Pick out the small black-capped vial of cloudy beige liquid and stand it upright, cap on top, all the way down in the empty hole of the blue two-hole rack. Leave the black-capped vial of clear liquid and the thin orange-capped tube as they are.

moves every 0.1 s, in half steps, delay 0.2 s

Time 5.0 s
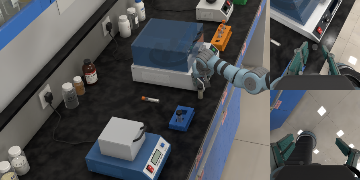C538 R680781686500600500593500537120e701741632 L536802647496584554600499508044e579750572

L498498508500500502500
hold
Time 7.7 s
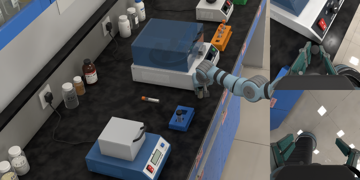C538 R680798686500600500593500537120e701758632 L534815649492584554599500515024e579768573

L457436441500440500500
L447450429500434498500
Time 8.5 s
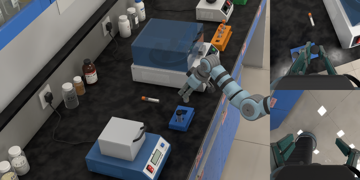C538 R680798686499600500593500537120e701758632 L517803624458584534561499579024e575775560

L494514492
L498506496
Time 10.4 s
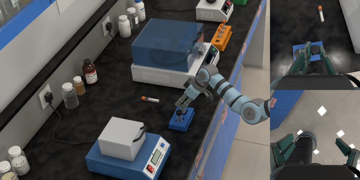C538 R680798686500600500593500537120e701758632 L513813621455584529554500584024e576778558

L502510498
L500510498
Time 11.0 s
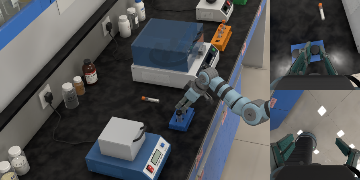C538 R680798686500600500593500537120e701758632 L513817621455584529554500584024e577779557

L500512500
L500500500
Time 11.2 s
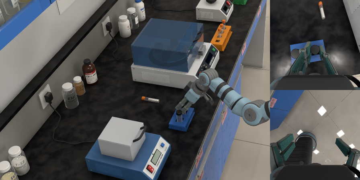C538 R680798686500600500593500537120e701758632 L513818621455584529554500584024e577780557

hold
hold
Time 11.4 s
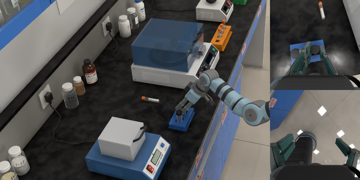C538 R680798686499600500593501537120e701758632 L514818620454584530554500584024e577780557

hold
hold
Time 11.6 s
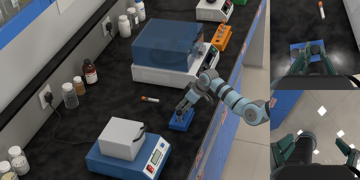C538 R680798686500600500593500537120e701758632 L513818621455584529554500584024e577780558

hold
L500500500500500500511
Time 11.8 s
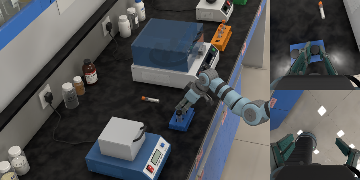C538 R680798686500600500593500537120e701758632 L513818621454584530554500584024e577780558

L500500500
hold
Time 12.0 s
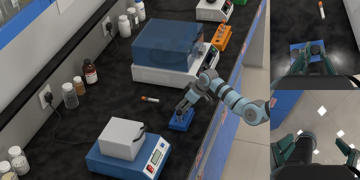C538 R680798686500600500593500537120e701758632 L513818621454584530554500584026e577780557

hold
L502496498
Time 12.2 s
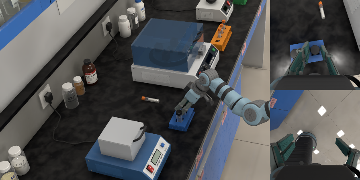C538 R680798686500600500593500537120e701758632 L513818621454584530554500584035e577780557

L506484496
L512468492
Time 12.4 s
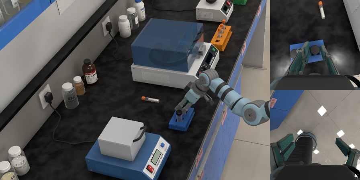C538 R680798686500600500593500537120e701758632 L513817621454584530554500584035e577780557

L520446488
L528430482
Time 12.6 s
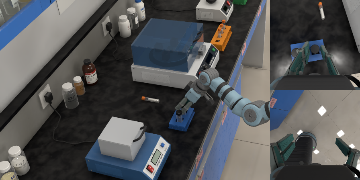C538 R680798686500600500593500537120e701758632 L515815620454584530554500584035e576780556

L530420480
L530420480498500500531
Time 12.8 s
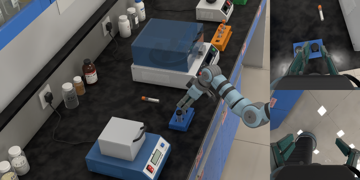C538 R680798686500600500593500537120e701758632 L517808618454584530554500584035e575780554

L524434484
L518452490
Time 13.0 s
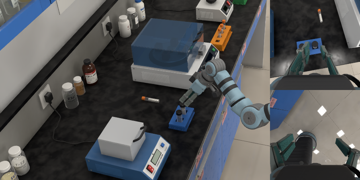C538 R680798686500600500593500537120e701758633 L520799616453583530554500584035e574779553

L508472494
L502490498
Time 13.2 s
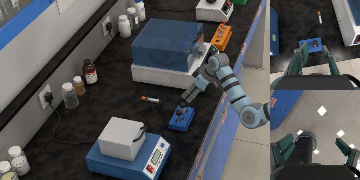C538 R680798686500600500593500537120e701758632 L523794615453583530554500584061e573778553

hold
hold
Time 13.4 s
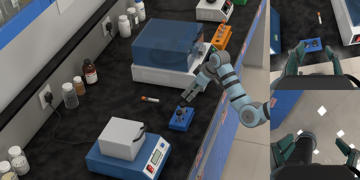C538 R680798686500600500593500537120e701758632 L523792614454584529554500584066e573778553

hold
hold
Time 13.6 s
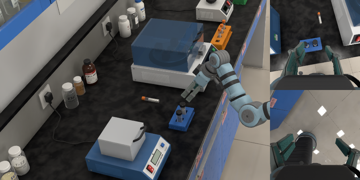C538 R680798686500600500593500537120e701758632 L523793614454584529554500584066e573777553

hold
hold
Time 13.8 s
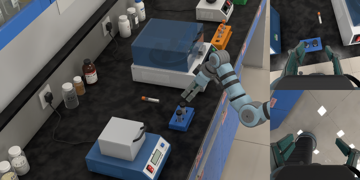C538 R680798686500600500593500537120e701758632 L523792614454584529554500584066e573777553

hold
hold
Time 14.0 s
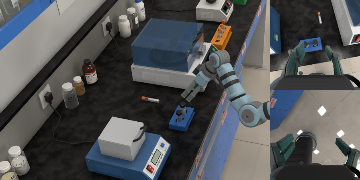C538 R680798686500600500593500537120e701758632 L523792614454584529554500584066e573777553

hold
hold
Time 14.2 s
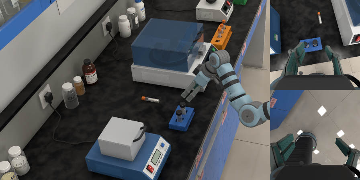C538 R680798686500600500593500537120e701758632 L523792614454584529554500584066e573777553

done
